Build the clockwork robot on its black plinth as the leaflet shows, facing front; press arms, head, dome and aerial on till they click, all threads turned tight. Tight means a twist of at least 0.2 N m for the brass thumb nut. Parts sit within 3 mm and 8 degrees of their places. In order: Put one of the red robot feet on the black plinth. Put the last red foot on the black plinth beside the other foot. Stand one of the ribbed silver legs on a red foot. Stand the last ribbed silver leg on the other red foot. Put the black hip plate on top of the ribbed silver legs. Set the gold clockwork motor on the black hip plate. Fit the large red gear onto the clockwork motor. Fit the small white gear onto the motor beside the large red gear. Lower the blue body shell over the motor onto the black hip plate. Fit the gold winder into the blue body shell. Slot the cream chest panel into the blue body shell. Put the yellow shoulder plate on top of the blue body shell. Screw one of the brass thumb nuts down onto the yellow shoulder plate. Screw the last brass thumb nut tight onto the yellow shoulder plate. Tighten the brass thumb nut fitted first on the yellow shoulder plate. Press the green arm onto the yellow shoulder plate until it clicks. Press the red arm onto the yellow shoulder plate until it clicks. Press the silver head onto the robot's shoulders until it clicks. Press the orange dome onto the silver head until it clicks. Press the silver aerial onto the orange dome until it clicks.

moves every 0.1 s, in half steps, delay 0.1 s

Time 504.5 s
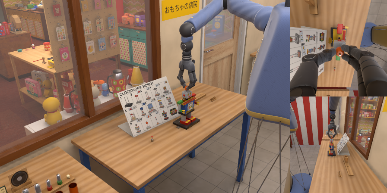C525 R560677674501600497570497428014t500482676i515517678m485520678e630555747

R499510496
R501508496t500517493m500484494
hold
hold
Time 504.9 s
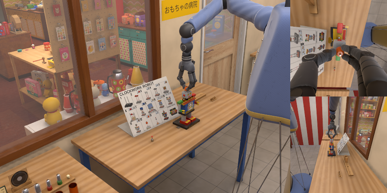C525 R559677674501600497570497428014t500482676i515517677m485520678e630555747

R502494498
R502482498
R501482496
R501490496
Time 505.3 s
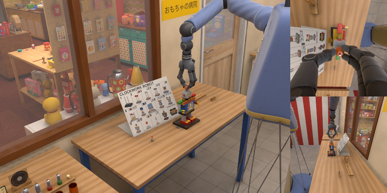C525 R559675674501600497570497428014t500482676i515517677m485520678e631553747

hold
hold
hold
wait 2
R502508498498500502500
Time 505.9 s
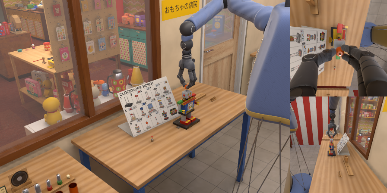C525 R560674674501600497570497428014t500482676i515517677m485520678e631553747

R502514500
R502512500500500502500
R500510498
R501510496
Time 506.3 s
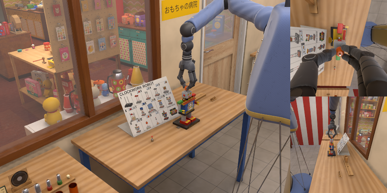C525 R560677675500600496570497428014t500482676i515517677m485520678e632555747

R499510496
R501508496
hold
hold
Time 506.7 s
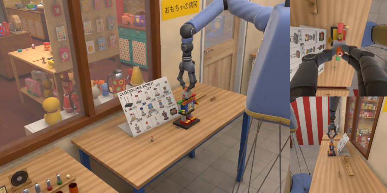C525 R560678675500600496570497428014t500482676i515517677m485520678e632556748

hold
R500502498
R500508498
R501510496
R501510496
R500514498
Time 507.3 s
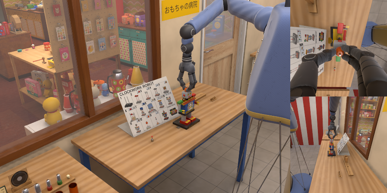C525 R560680675500600496570497428014t500482676i515517677m485520678e631557748

R500516498
R500518498
Rt500518492m500486495
R503516497
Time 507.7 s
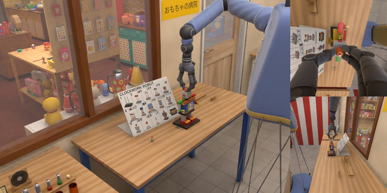C525 R559680675500600496570497428014t500482676i515517677m485520677e631558748

R501500496
hold
hold
hold
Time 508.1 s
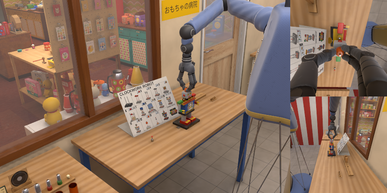C525 R559680675500600496570497428014t500482676i515517677m485520678e631558748

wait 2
R503500497t500509497i500493498m500493498
R503498497t500499500i500499500m500499500
Rt500499500i500501500m500501500
Rt500498500i500503500m500503500
Rt500497500i500504500m500504500
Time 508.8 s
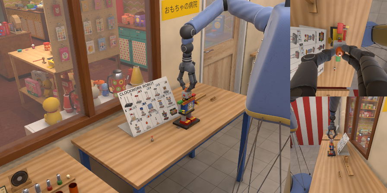C525 R560680674500600496570497428017t500480676i515518678m485521678e631557748

Rt500493500i500508500m500507500
Rt500492500i500509500
Rt500495500i500506500m500502500
R500496498t500499500i500501500
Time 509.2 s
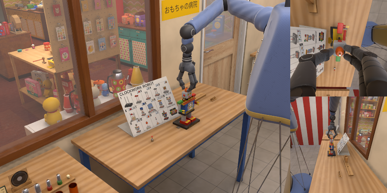C525 R560679674500600496570497428032t500472676i515526678m485528678e631557748

R500474498t500506499i500495499m500496499
R498452498t500502500i500498500m500497500
R488446487t500505499i500496499m500495499
R475454472t500512496i500491498m500489497e470444479
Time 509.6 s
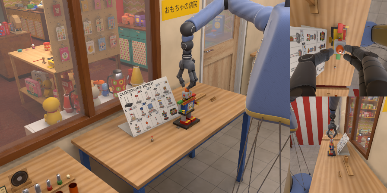C525 R559672674499600496570497428027t500475676i515524677m485525678e632553747

R455484453t500501500i500499500m500499500e432444465
R436514439t500495502i500503501m500503501e403476456
R423538430i500505502e388510451
R417554423502500500500e379528445
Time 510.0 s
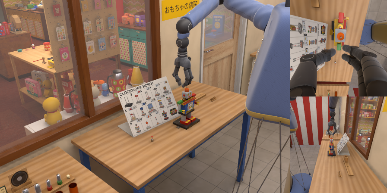C525 R547671664500600496570497428024t500477676i515523677m485523677e612547738

R417564419e380540439
R417566419e387544435
R417570419502500502500e392552432
R417572421e401554429
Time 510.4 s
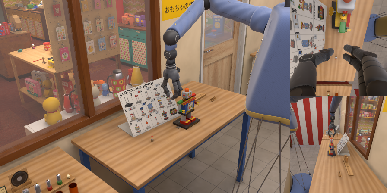C525 R528685647501600498569498428027t500475677i515524678m485524678e585556722

R420578423e408556425
R424584428502500502500
R432590436
R443596443
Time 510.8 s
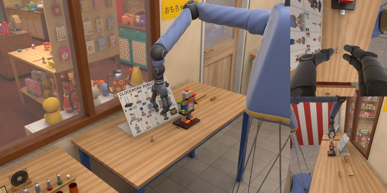C525 R510702632502600499570498428027t500474677i515524678m485524678e566569705

R456592456501500504500e459584454
R473584472
R487566485
R493546492
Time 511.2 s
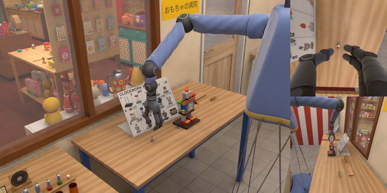C525 R502722624501600500570499428027t500474677i515524678m485524678e559584697

R498528498
R502512498
R502504498
hold
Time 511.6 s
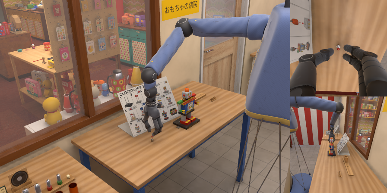C525 R501727623500600500570500428027t500474677i515524678m485524678e559587696

hold
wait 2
R500500500
hold
hold
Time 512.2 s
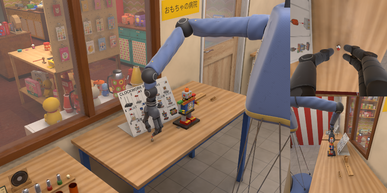C525 R501727624500600500570500428027t500474677i515524678m485524678e559587696

R503522503
R505542505
R503552503
R502550500502500500500
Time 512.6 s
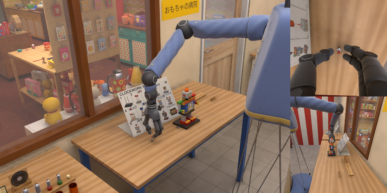C525 R502734625500600500570500428027t500474677i515524678m485524678e559592696

R502538498
R501524496500500500500
R500514498
hold
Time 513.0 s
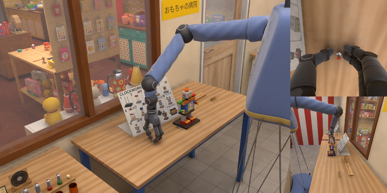C525 R502740625500600500570500428027t500475676i515524678m485524678e559596694

Rt500499500
hold
Rt500504500i500496500m500497500
Ri500495500m500496500
R502502498t500504500
R502502498t500505500i500495500m500496500
Ri500495500m500496500
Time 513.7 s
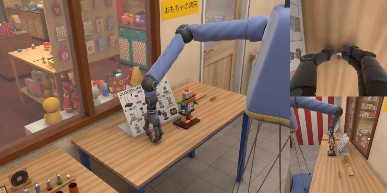C525 R502740625500600500570500428020t500478676i515520678m485521678e559596695

Rt500505500i500495500m500496500
Rt500505500i500495500m500496500
Rt500505500i500495500m500496500
Rt500505500i500495500m500496500
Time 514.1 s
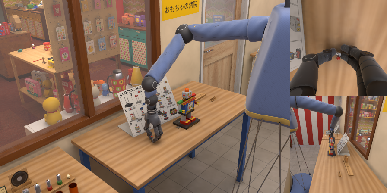C525 R502740625500600500570500428010t500483677i515514678m485516678e559596695

Rt500499500i500495500m500501500
Ri500495500
Rt500504499i500499499m500497499
Rt500507498i500498498m500494498
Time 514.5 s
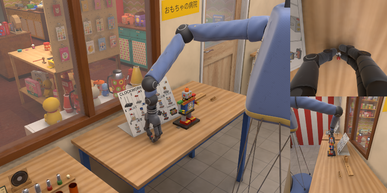C525 R502740625500600500570500428007t500483677i515508678m485517678e559596695

Rt500510497i500497498m500492498
Rt500508497
hold
hold
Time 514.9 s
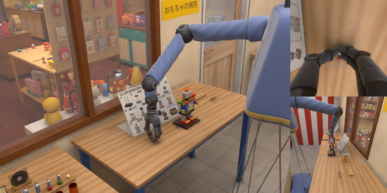C525 R502740625500600500570500428002t500487676i515506676m485516678e559596695

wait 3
R500478498e496476499
R504450501e500458508
R514420509m500490497
R530402523
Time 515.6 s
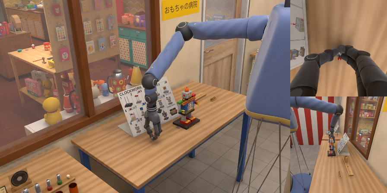C525 R502732626500600500570500428001t500487676i515506676m485517679e560588698

R545396536
R559402550
R566408555e561426567
R569412558
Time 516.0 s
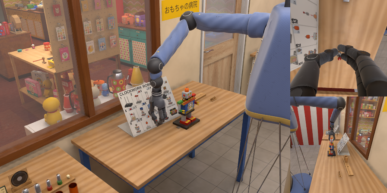C525 R511712633499600500570500428001t500487676i515506676m485517679e568577709

R573416561
R576416564
R576418564e584438557
R574418563
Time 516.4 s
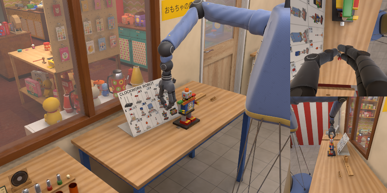C525 R529691648499600500570500428001t500487676i515506676m485517679e591559728

R577420562
R578424564
R575430561e605454545
R571442558
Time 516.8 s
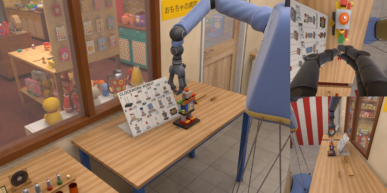C525 R546673663499600499570500428001t500487676i515506676m485517679e615548739

R563464550
R550488542
R531510525
R516522512502500498500
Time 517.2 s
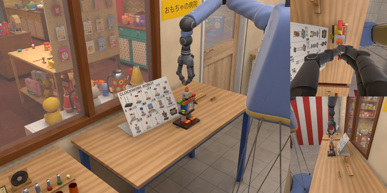C525 R558667672499600499570500428001t500487676i515506676m485517679e629547745

R506518501
hold
hold
Rt500505499m500489496
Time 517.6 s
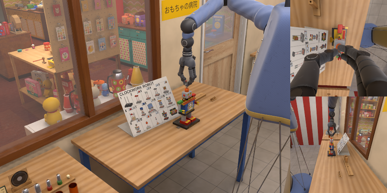C525 R560670674500600500570500428001t500487676i515506676m485517679e630549746

hold
hold
hold
hold
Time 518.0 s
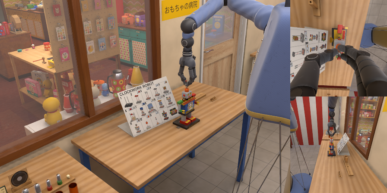C525 R560670674500600500570500428002t500486677i515506676m485516679e630549746

hold
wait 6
R506502499498500500500
R510504502496498499500
R509504504
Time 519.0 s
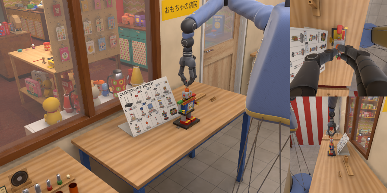C525 R561670675501600498570498429002t500486677i515506676m485516679e632550746

R507504504498500500500e515502505
R502506498e504502501
R499510496e498500500
R499514496e496504499
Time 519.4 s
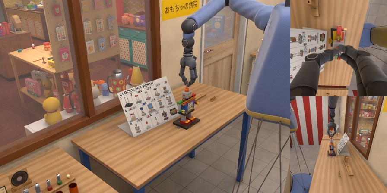C525 R561672675501600497570497429002t500486677i515506676m485516679e633550747

R501514496
hold
hold
R501500496t500504498i500501501m500492497
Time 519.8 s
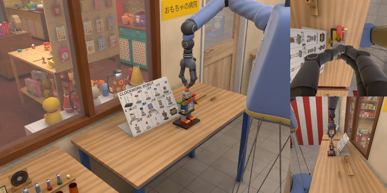C525 R561674675501600497570498429002t500486677i515506676m485516679e632551747

Rt500502499i500503501m500494498
Ri500502500m500496498
Rt500501500i500500499m500498500
Rt500500499m500501500
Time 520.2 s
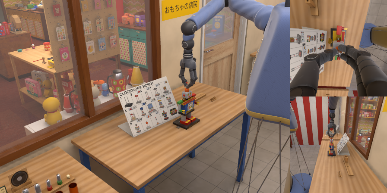C525 R561674675501600497570498429004t500485677i515507676m485516679e632551747

Rt500498500i500501500m500502500
Rt500497500i500503501m500503500
Rt500496500i500504500m500504499
Rt500489499i500515501m500510499
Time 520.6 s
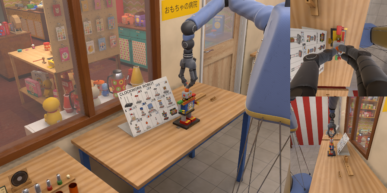C525 R561674675501600497570498429008t500483677i515508676m485519679e632551747

Rt500482499i500523501m500517499
Rt500477500i500528502m500523500
Rt500475500i500529501m500526500
Rt500474500i500529500m500527500
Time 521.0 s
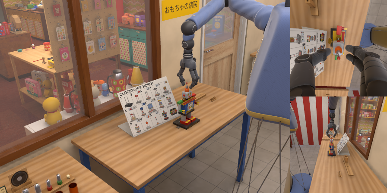C525 R561674675501600497570498429052t500461677i515534678m485539678e632551747

Rt500481500i500522500
Rm500509500
hold
hold
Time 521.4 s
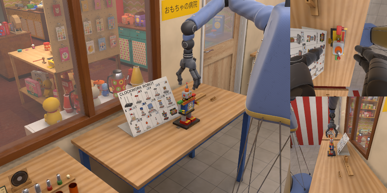C525 R561674675501600497570498429099t500439677i515560678m485561678e632551747

hold
R497520493502500500500
R496540491
R494558490504500501500
R496566491
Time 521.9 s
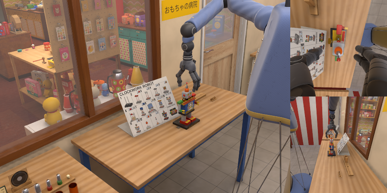C525 R561679674501600498570498429099t500439677i515560678m485561679e628555746

R498564491e478534497
R499554496502500502500
R503540497
R503526497
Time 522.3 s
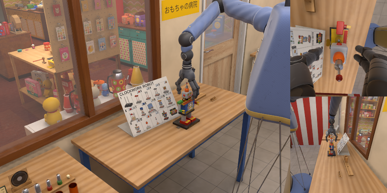C525 R560693674501600500570500429099t500439677i515560678m485561679e623562746

R500512498
R500504498
hold
hold
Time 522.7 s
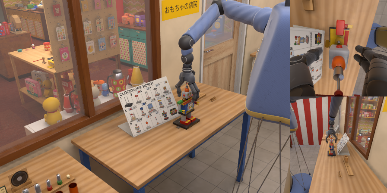C525 R560695674500600500570500429099t500439677i515560678m485561679e623563746

hold
R501504496
R501508496
R500512498
R500512498
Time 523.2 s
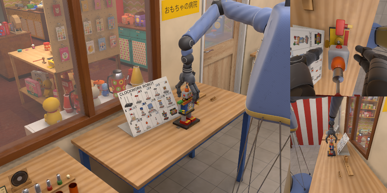C525 R560697674500600500570500429099t500439677i515560678m485561679e623564746

R501512496
R501514496
R502514498
R502512498
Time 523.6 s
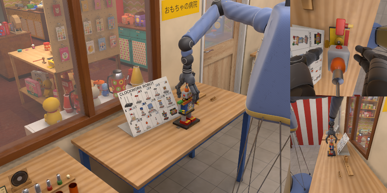C525 R560697674500600500570500429099t500439677i515560678m485561679e623565746

hold
hold
R503490497
R504464499e510474500
R507430506498500502500e539456508
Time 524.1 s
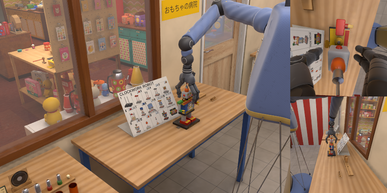C525 R560695674500600500570500429099t500439677i515560678m485561679e624563746

R515404518495500505500e576450519
R528406539492500508500e617462527
R541422558490500508500e647480532
R545440567490500508500
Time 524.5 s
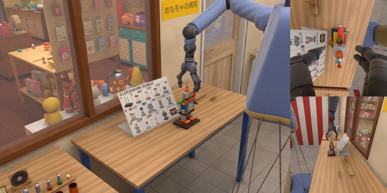C525 R564676680495600495570500429099t500439677i515560678m485561679e649554751

R544454569490500510500
R548464572490500510500
R553468575492500508500e649526502
R551472577492500508500e639530493
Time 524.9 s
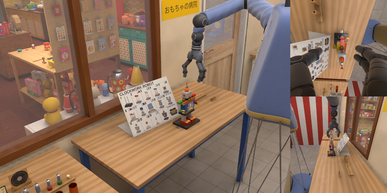C525 R575666696487598487570500429099t500439677i515560678m485561679e683559754

R545480567492500507500e617534491
R538488553495500505500e585528488
R526492538
R517494524500502500500
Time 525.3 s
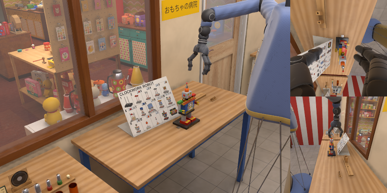C525 R583662709482597482570500429099t500439677i515560678m485561679e700564752

R510496510
R504498501
R500500498
hold
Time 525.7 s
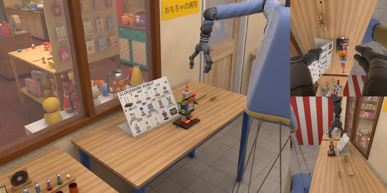C525 R586661713482597482570500428099t500439677i515560678m485561679e705566751

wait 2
Rt500497500i500502500m500502500
Rt500489502i500510501m500510501
Rt500483502i500515501m500520501
Rt500475499i500524500m500520500
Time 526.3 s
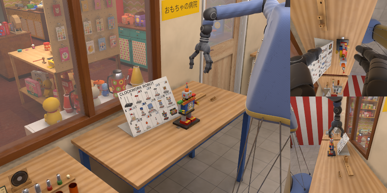C525 R585661713482597482570500428107t500434678i515563679m485564679e705566751

Rt500483499i500516500m500519498
Ri500513498
Rt500494499i500506499
Rt500497499
